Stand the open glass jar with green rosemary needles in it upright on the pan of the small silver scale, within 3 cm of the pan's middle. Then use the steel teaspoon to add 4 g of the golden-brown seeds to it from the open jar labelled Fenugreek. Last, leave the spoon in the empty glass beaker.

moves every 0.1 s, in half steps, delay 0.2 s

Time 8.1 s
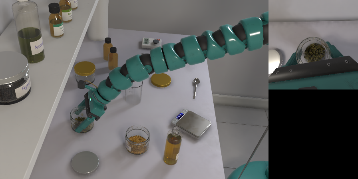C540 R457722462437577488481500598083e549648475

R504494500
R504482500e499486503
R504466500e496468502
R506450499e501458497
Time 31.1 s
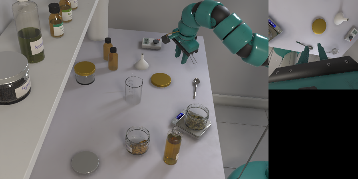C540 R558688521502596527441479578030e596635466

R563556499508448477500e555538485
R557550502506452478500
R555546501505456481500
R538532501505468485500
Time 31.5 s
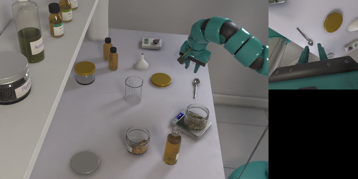C540 R571701522507594533412489547030e607644463

R526520500502480490500
R513510499
hold
R502498499500500500500
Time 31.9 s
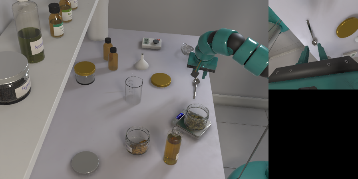C540 R579708522509592538403500524030e616649461

hold
R502500499
R501510497
R501526493
R499548487501498502500
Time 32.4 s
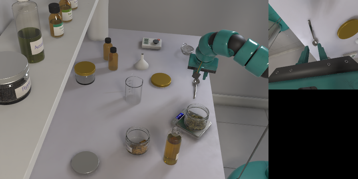C540 R580709522509592538403500523030e616650461

R497562484e509522501
R499558487
R502546490
R502530495
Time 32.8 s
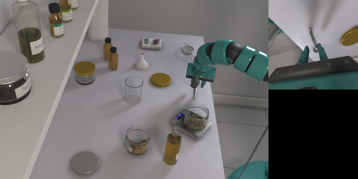C540 R579720520509592538403500522030e618653462

R501514497
R502504499
hold
R502500499
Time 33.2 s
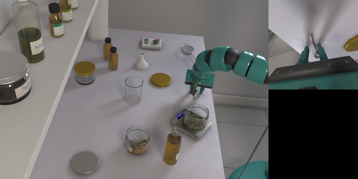C540 R579726519508592538402500522030e618657462

hold
hold
R502500499
R502502499
R502502499
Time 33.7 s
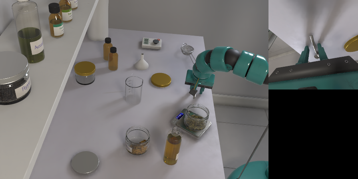C540 R579726519508592538402499522030e619657462

R502502499
R502504499
R502498499
hold
hold
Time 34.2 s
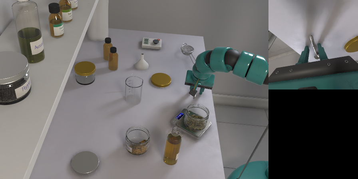C540 R579727519508592538402499522030e619657463

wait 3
R503498501500500500470
hold
R502498499
hold
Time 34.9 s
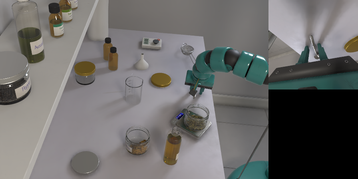C540 R579727519508592538402500522030e619657463

hold
hold
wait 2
R502490499
R502482499
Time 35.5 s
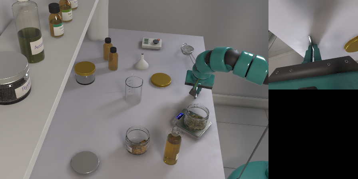C540 R579727519508592538402500522006e619657463

R497470493499504503500
R489462485500512504500
R475462472498526512500
R463470459498536516500
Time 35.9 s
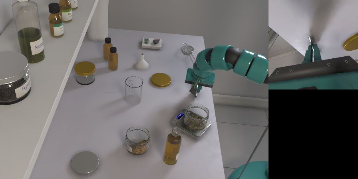C540 R579723518508592537403499523006e618655462

R455474450495544519500e472482490
R448476444494550522500e470484491
R445476441494554522500e465478489
R443476437493554520500e462472488
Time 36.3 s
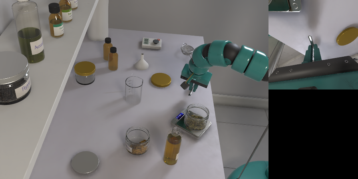C540 R571717510507594534412490546006e614651459

R438474435492552521500
R436474436492554521500e462482497
R435472434492554521500
R435472434493554518500
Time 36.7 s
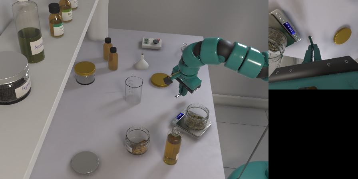C540 R558712496505596528439480577006e606646456

R436474436490554517500
R432472438490554517500
R435474439490556517500
R436476440489554515500
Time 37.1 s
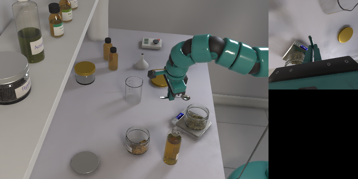C540 R544706483502598522477479595006e597641456

R440478445489554515500
R443480448487556514500
R446480454486556513500
R449484457488556512500
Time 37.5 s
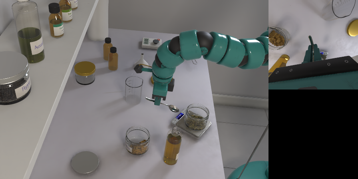C540 R530701470498599516518484597006e586636458

R455486460488556512500
R459488465485556511500e461480530
R466490471485556511500e466482527
R474496479486554508500e474494520
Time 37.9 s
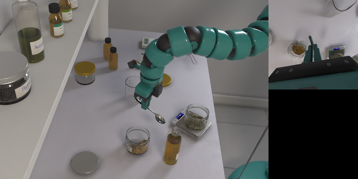C540 R519698461495599510557495582006e577632462

R478496479485550506500
R481498482487546505500
R489498485492534506500
R494498492495522504500
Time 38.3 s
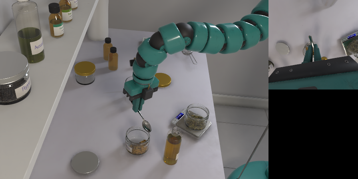C540 R512697455492600502585505553006e571629466

R499498494
hold
hold
hold
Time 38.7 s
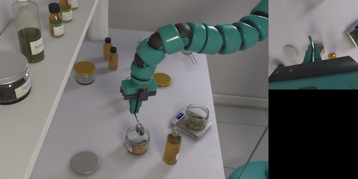C540 R510697453490599500593510537006e570630466

R503492501508500503500
R503488501518500507500
R504482498534502514500
R504480498546502517500
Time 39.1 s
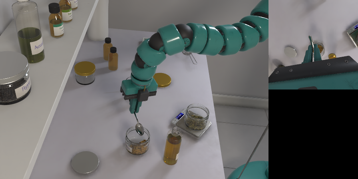C540 R510697453489599503592510537006e571630465

R505486496552502519500
R504494494550502520500
R506500493539500516500
R505506496526500511500
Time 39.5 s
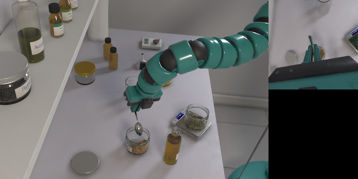C540 R510694453478591534592508539006e576632451

R503522497518500507500e490504487
R502540499516500506500e484506494
R503544503510500504500
R504534498
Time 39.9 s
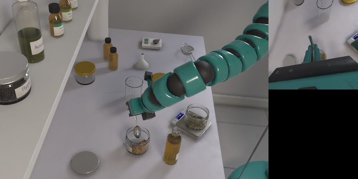C540 R510698452471581551591507540006e578634444

R504526498495500498500
R505520496488500497500
R506516493480500493500
R509512490475498491500
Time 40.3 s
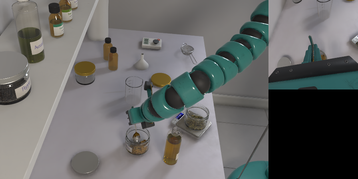C540 R510706451471580552591507540006e575635444

R507510486475498491500
R505508487477500492500
R506506489482500493500
R506502493487498495500
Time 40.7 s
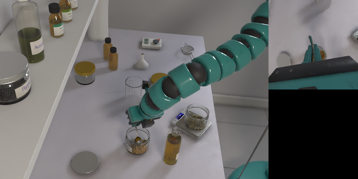C540 R511709449476590537592509539006e576637449

R504498498487498495500
R502494506482500493500
R497492512476500490500
R495492515472500490500e480490554
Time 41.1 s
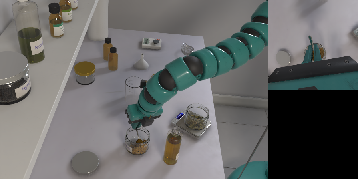C540 R512710448480594527592509539007e575637452

R495494515469500489500e475488563
R497494514467498488500e473488570
R496492517464498487500
R496484517466500486500
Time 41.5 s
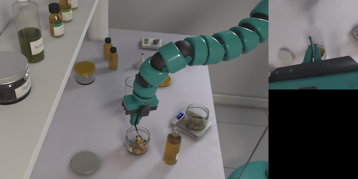C540 R511709451487599507592510537006e572635462

R496472517475500487500
R495464515485500489500
R499474509492500492500
hold
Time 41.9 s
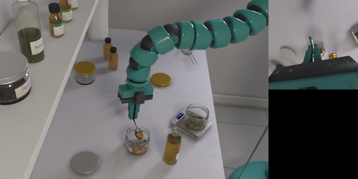C540 R509705455496599486593509536006e566632477

R502496499
hold
hold
hold
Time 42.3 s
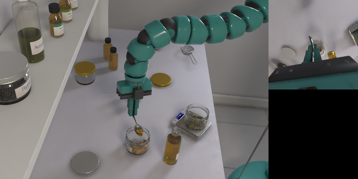C540 R509703455499599484593507535006e563630480

hold
R506496504500498500500
R513494510501496502500
R525490518501494502500
R539490525502490499500
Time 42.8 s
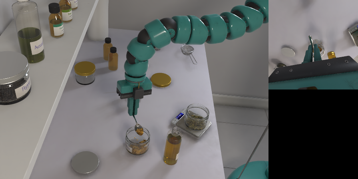C540 R509702456499599484593507536006e563630480

R548486536502488499500
R559486542502486499500
R566486542502486499500
R570488542504488498500
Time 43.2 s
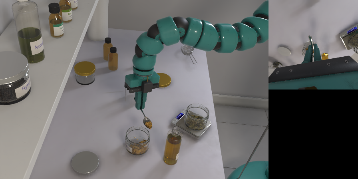C540 R517700463498599484590509542006e572634476

R574490542504488498500e551492467
R576490540504488498500e549484466
R578492536504486498500e546492470
R579494532504486498500e546502474
